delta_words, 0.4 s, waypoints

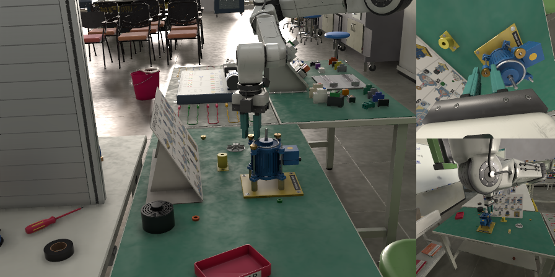R 101 481 1282, 0 100 0, 92 0 -39, 25. Base. Camera 1369, -2 36 93, 100 5 0

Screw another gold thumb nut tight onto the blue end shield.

R down 1 near 1 ccw 53
